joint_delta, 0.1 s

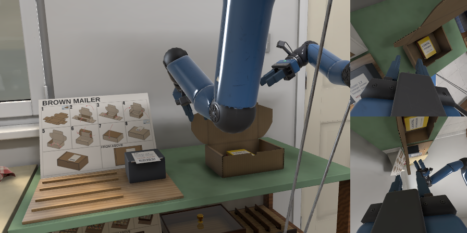R joints 12 28 84 65 -111 104, 581 -133 299, 0 87 -50, -100 0 0, 40. L joints 7 6 113 28 -99 -35, 521 169 201, 33 -42 -85, -62 -77 14, 43. Torso joints 746. Base. Camera -428 517 376, 95 -27 -17, -28 -96 -4

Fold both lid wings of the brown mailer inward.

R500499503498500499500 L525563428556467279498 B500500500
